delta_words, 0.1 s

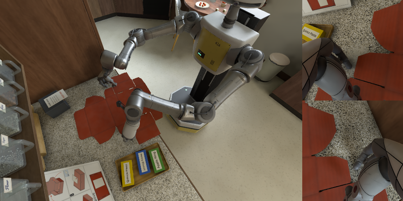R -277 732 557, 28 95 -13, -93 30 21, 24, tips 15 23 122, 17 79 123, 7 47 81, -11 44 71. L -112 732 249, 5 95 31, 34 -31 89, 25, tips 15 -22 122, 17 -79 123, 6 -47 80, -11 -43 71. Base. Camera 1647, 0 85 52, 100 0 0

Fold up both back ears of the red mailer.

R right 5 down 2 near 5 tipaway 0 open 1t500500500i500500500m500500500r500500500 L left 2 down 2 away 8 tipaway 0 open 1t501500500i500500500m500500500r500499500 B500500500
